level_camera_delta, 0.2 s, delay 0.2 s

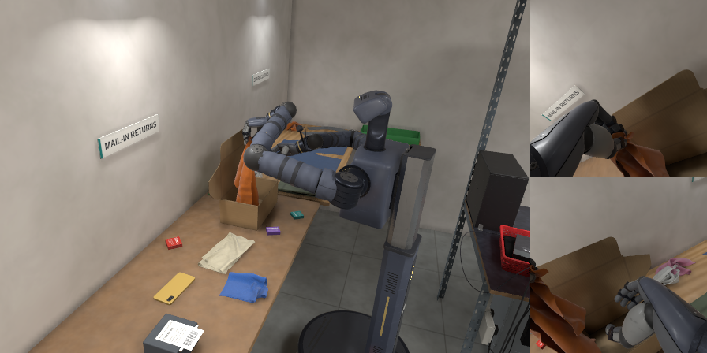R 46 662 1668, -71 58 -40, -51 -2 86, 42, tips 15 19 124, 21 75 125, 4 75 125, -12 76 121, -27 78 109. L -55 540 1592, -34 94 6, 92 34 -18, 0, tips 14 -37 125, 21 -50 125, 4 -49 126, -13 -47 122, -28 -49 109. Base. Camera 1742, 1 41 91, 100 -3 0

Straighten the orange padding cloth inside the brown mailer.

R489492484497518505501t500500500i500500500m500500500r500500500l500500500 L500491507501484500500t506467484i498519491m501509495r500499500l500500500 B500500500
